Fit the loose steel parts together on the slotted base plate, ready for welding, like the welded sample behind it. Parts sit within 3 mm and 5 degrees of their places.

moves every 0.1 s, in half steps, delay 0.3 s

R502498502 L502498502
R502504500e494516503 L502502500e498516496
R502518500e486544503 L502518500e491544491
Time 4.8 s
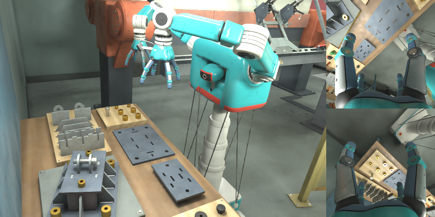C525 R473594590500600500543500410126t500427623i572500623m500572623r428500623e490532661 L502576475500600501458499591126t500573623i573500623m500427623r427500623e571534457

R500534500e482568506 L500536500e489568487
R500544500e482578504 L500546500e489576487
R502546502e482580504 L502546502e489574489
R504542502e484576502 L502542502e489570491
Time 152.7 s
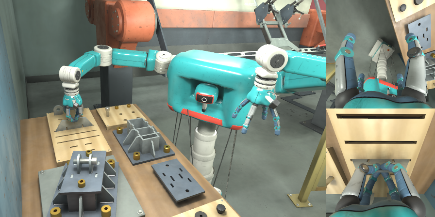C525 R407642509501600500405501531005t500491623i509500622m500510623r490500623e427584579 L579593432500600500431500427126t500573623i573500623m500427623r427500623e649552446

R546444499
R570450497
R586456497
R594464499
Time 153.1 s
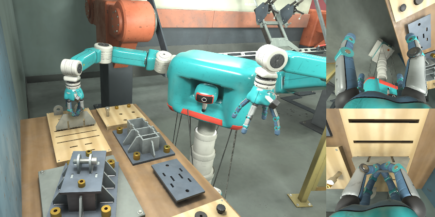C525 R411633509500600500405500531005t500491623i509500622m500510623r490500623e428580580 L579593432500600500431500427126t500573623i573500623m500427623r427500623e649552446

R596464498
R596466496
R596466496
R596466496
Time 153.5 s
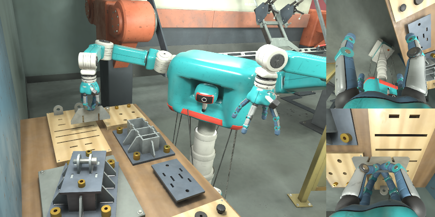C525 R430625508500600500405500531005t500491623i509500622m500510623r490500623e428577581 L579593432500600500431500427126t500573623i573500623m500427623r427500623e649552446

R596466498e505482471
R594466499e508478463
R594466497
R596472496
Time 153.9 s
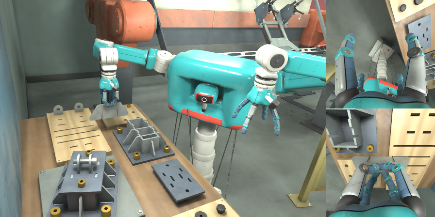C525 R448619507500600499405500531005t500491623i509500622m500510623r490500623e429574577 L579593432500600500431500427126t500573623i573500623m500427623r427500623e649552446

R594484497
R572504499
R544520500
R518520502
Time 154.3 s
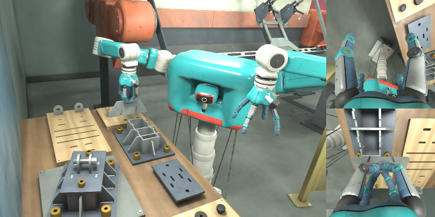C525 R469614506500600499405500531005t500491623i509500622m500510623r490500623e431570567 L579593432500600500431500427126t500573623i573500623m500427623r427500623e649552446

R506512501
R502504502
R500498502
hold
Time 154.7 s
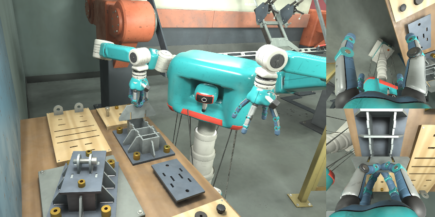C525 R480617506500600500405500531005t500491623i509500622m500510623r490500623e432572560 L579593432500600500431500427126t500573623i573500623m500427623r427500623e649552446

hold
hold
R500502500t500522484i470500475m499468474
R500510500502500502500
R500518502
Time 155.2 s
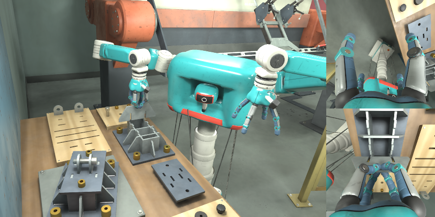C525 R480618506500600500405500531005t500491623i509500622m500510623r490500623e432572560 L579593432500600500431500427126t500573623i573500623m500427623r427500623e649552446

R500526502
R502530502m499468474r532500475
R502528502m499468474
R502518502m499468474
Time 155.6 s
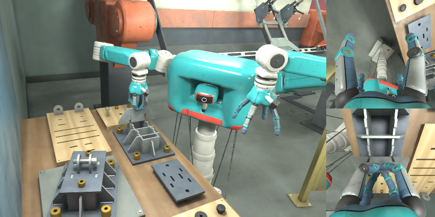C525 R480621506500600501405499531005t500491623i509500622m500510623r490500623e432574560 L579593432500600500431500427126t500573623i573500623m500427623r427500623e649552446

R502506502m499468474
Rm499468474
R500496502m499468474
Rm498468473
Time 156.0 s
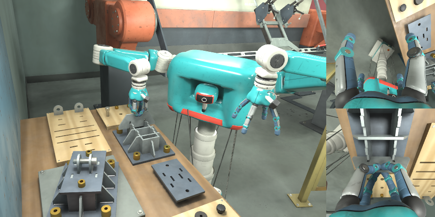C525 R480629506500600501405499531005t500491623i509500622m500510623r491500623e431578559 L579593432500600500431500427126t500573623i573500623m500427623r427500623e649552446

Rt499522484m498468473
Rt499522484m498468473
R502498502500500498500t499522484m498468474
R502502502t499522484i470500474m498468474
R502504502m498468474
R502504502t499522484m498468473
